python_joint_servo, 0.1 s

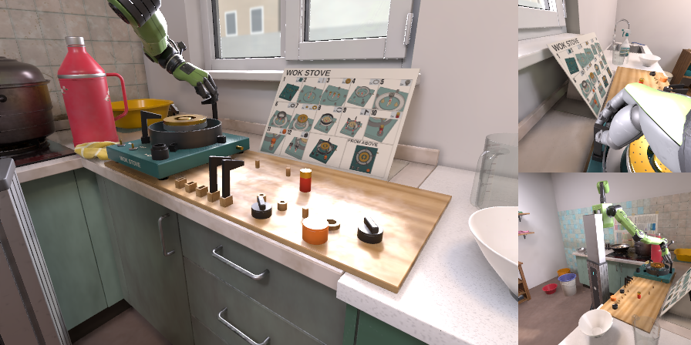R joints 7 42 60 -98 159, 293 -640 977, 7 -49 -87, -97 -23 5, 3, tips 15 37 124, 24 55 125, 6 55 126, -10 43 56. Torso joints 931. Base. Camera -646 -204 1097, 78 -51 -35, -55 -83 -2
arm.servo_j([0.129, 0.730, 1.051, -1.707, 2.777])
arm.gripper.move(0.003)
arm.move_thumb(0.015, 0.037, 0.124)
arm.move_index(0.024, 0.055, 0.125)
arm.move_middle(0.006, 0.055, 0.126)
arm.move_ring(-0.010, 0.043, 0.056)
torso.move(0.931)
base.move(0.000, 0.000, 0.000)

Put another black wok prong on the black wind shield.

arm.servo_j([0.132, 0.728, 1.042, -1.700, 2.778])
arm.gripper.move(0.000)
arm.move_thumb(0.018, 0.052, 0.119)
arm.move_index(0.023, 0.047, 0.123)
arm.move_middle(0.006, 0.048, 0.122)
